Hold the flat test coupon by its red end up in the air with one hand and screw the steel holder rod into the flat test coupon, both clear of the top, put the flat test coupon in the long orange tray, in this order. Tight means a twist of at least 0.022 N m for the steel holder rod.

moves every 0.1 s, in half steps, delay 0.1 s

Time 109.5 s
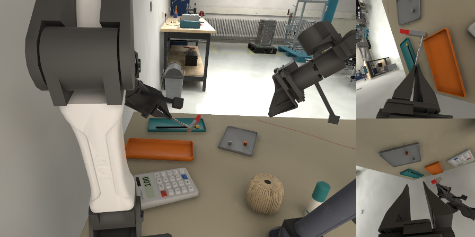C528 R569572397437572529460501409035 L496577399541570558453571447005

R529496481 L465564475459450475500
R524496483 L477566483473466483500
R516500488 L492550490488484492500
L496528496496494496500
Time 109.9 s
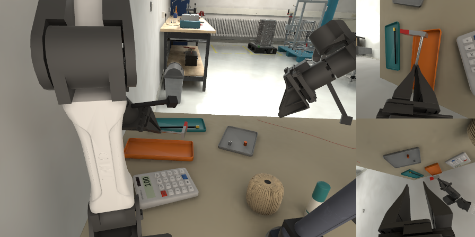C528 R574571394437572529460501409035 L489588394535579550484558420005

R504502496 L498508500
hold
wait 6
L500508502502500500500
L500518504506502500500
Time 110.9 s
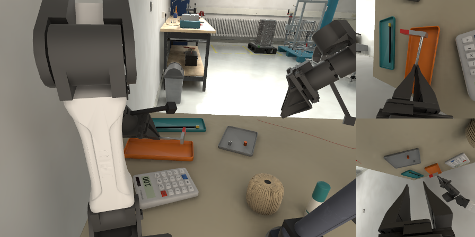C528 R575571394437572529460501409035 L489592393535580549487556419005

L498530504506502500500
L500534504506504500500
L500536504
L500536502504502500500
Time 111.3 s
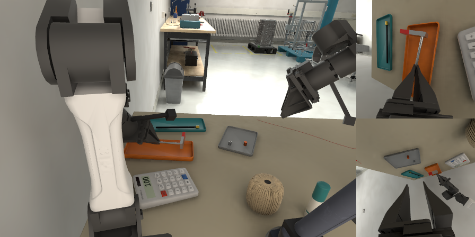C528 R575571394437572529460501409035 L488597394535579551485558420005

L502530502
L502522500
L498510502
hold
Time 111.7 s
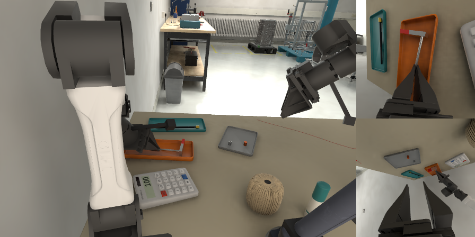C528 R575571394437572529460501409035 L488603394535578552484559421005

hold
L500502500500500498510
hold
L500502498500500500500
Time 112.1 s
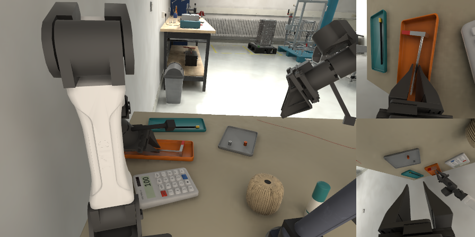C528 R575571394437572529460501409035 L488602394535577552485560422015

hold
L498502496
L492490490
L487472482
L483448478
L481430481
